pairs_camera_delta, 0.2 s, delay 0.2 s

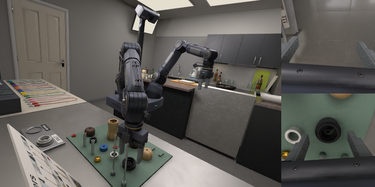R -41 244 546, -11 96 25, 85 22 -48, 72. L 443 -44 984, -11 96 25, 70 -10 70, 110. Base. Camera 1291, 11 -96 -25

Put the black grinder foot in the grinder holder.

R: position x=-4 y=+27 z=+7 | L: position x=+0 y=+0 z=+0 rotation rx=-0.1 ry=+0.0 rz=+0.0 | base forward=+0 left=+0 turn_left=+0.0
